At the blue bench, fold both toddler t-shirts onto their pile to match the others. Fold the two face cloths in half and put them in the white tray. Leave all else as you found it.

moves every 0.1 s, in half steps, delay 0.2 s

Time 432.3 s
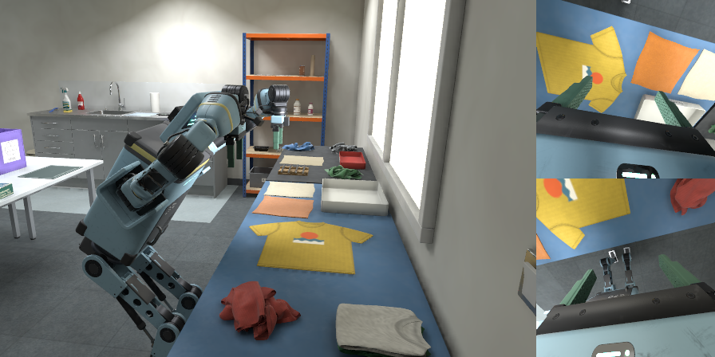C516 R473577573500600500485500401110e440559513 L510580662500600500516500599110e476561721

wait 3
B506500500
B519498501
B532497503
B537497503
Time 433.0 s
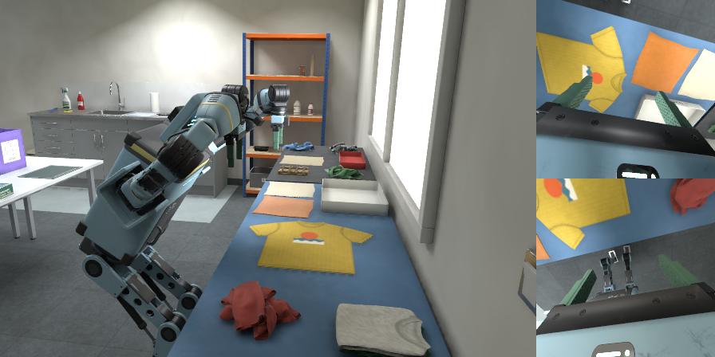C516 R473577573500600500485500401110e441559513 L510580662500600500516500599110e477561721

B529497502
B513498501
hold
hold
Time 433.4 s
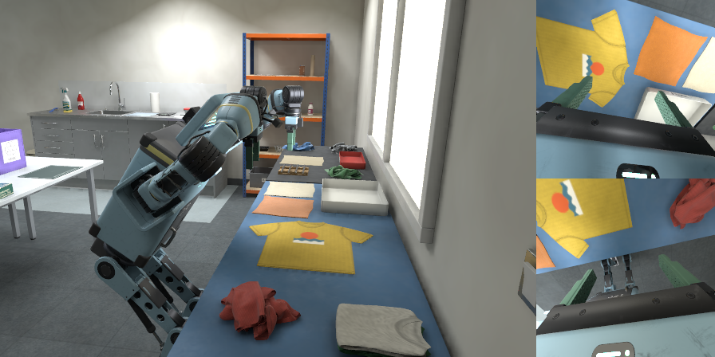C516 R489578570499600500485500401110e455559510 L526581659499600500515500599110e489561718

hold
hold
hold
hold
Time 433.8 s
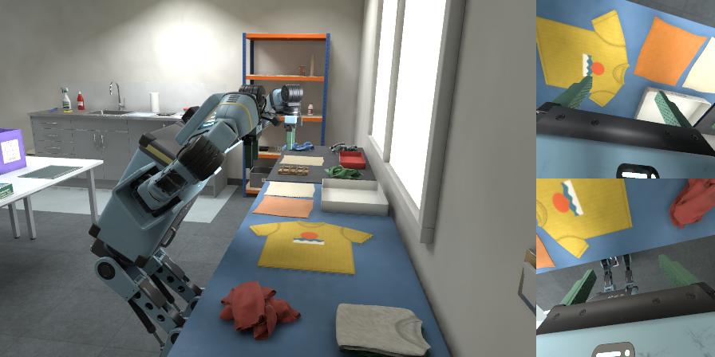C516 R487577570500600500486500401110e455559509 L523580659500600500516500599110e489561718

hold
hold
hold
R515502495500492500500 L508500499500508500500
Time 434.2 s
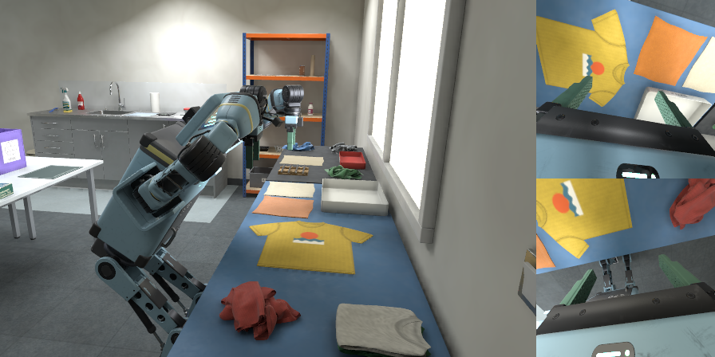C516 R487577570500600500486500401110e455559509 L524580659500600500515500599110e489561718

R530502489500484500493e503502503 L517502495500516500493
R547508483500476500500e506502504 L526506491500524500500
R557512481500470500495e511506506 L533510490500530500491
R559516480500468500500e517512508 L535512489500534500500
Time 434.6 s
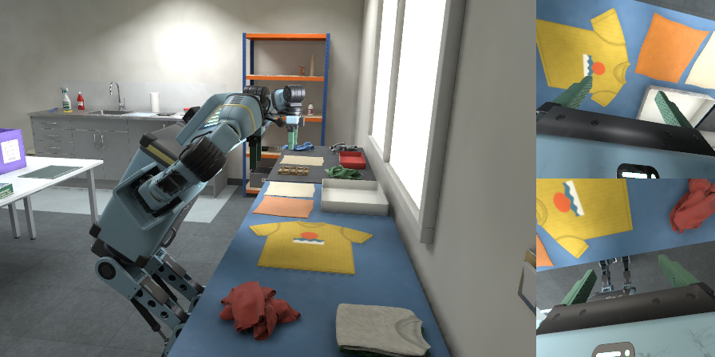C516 R491578569500600500492500400103e456559510 L526580658500600500521500598107e490561717

R556520479500466500496e518516507 L533518490500534500496
R555524480499466498500 L533520490499534498500
R555526482499468498495 L533524490499534498495
R554530483500468500500e517516508 L531528491502532499500
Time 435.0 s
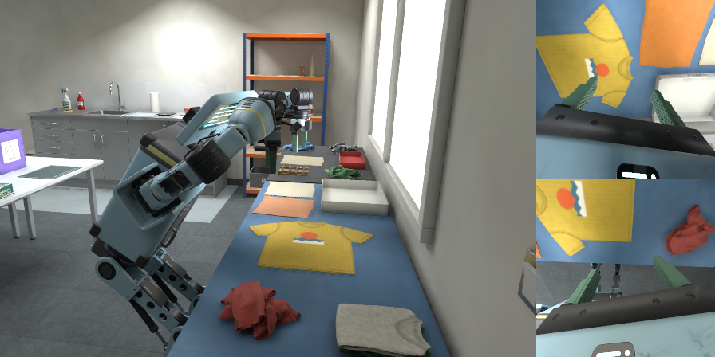C516 R502581565499600500512500401094e459562511 L532583656499600500542500591094e494563712

R552532484500468500496e510506507 L531532491502532499496
R550534484499468498500e512508508 L531534491500532500500
R548538485499466498495e516518506 L529538492500534500495
R546544484500466500500e517524503 L530540493500534500500e507512490
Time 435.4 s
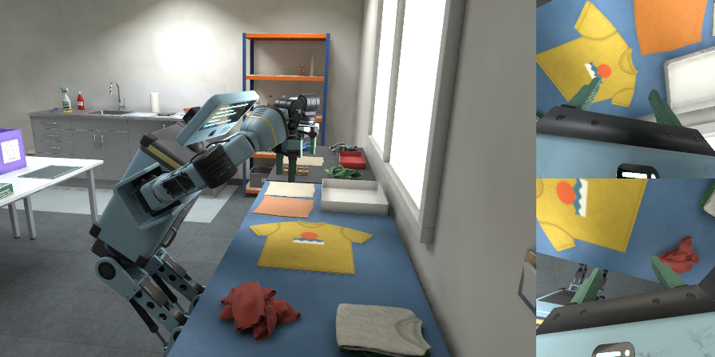C516 R515588561499600500540500408085e463565513 L540589654500600500566500575085e497567708

R544544487502468499496 L530542493500532500496e503502492
R543546488499468498500 L529542492499532498500e506510493
R543548488499468498496e510512509 L527546492499534498495e512520493
R541550488500466500500e510510509 L528550494500534500500e511524491
